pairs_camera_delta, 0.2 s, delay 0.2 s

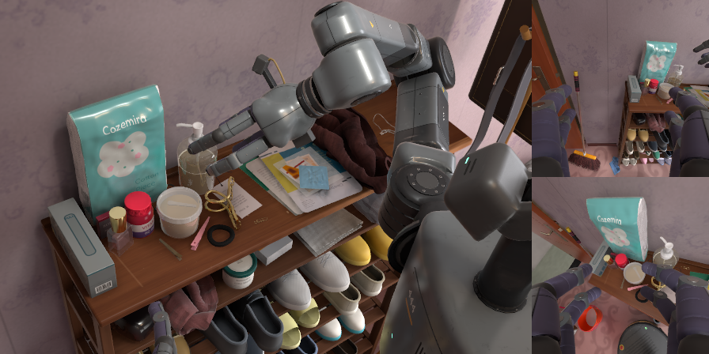R -72 -50 1060, -76 35 55, 42 -39 82, 78, tips 22 -54 176, 22 44 176, -22 44 176, -22 -44 176. L -210 225 815, -53 -40 75, 84 -37 40, 151, tips 22 88 176, 22 -88 176, -22 -88 176, -22 88 176. Camera 974, 9 -70 -71

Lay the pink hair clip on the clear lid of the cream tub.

R: position x=-4 y=+34 z=+4 rotation rx=-7.0 ry=+12.7 rz=+1.9 grip=-30 thumb thumb_x=+0 thumb_y=+18 thumb_z=+0 index index_x=+0 index_y=-12 index_z=+0 middle middle_x=+0 middle_y=-12 middle_z=+0 ring ring_x=+0 ring_y=+13 ring_z=+0 | L: position x=+0 y=+0 z=+0 rotation rx=+0.0 ry=+0.1 rz=+0.0
